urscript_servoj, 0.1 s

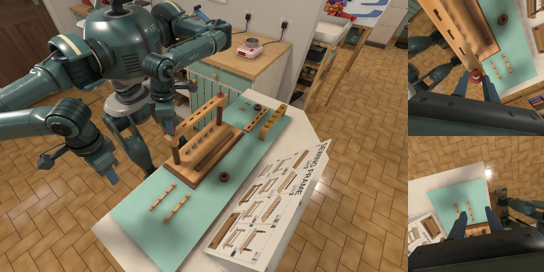R joints 91 80 -79 116 -85 100 -53, 372 -370 242, 0 0 -100, -100 1 0, 42. L joints 98 -10 -86 78 97 -94 -47, 378 -141 248, 0 0 -100, 70 -71 0, 31. Torso joints 415. Base. Camera 762 -433 712, -43 52 -74, 78 62 -2
servoj([1.5876, 1.3933, -1.3875, 2.0271, -1.4788, 1.7484, -0.9222]) # right
rq_move(158) # right
servoj([1.7027, -0.1672, -1.5007, 1.3662, 1.6886, -1.6437, -0.8191]) # left
rq_move(184) # left
set_torso([0.415])
set_base([0.000, 0.000, 0.0000])

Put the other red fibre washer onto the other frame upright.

servoj([1.6968, -0.1626, -1.5081, 1.3791, 1.6761, -1.6352, -0.8127]) # left
rq_move(255) # left
set_base([0.000, 0.000, -0.0004])
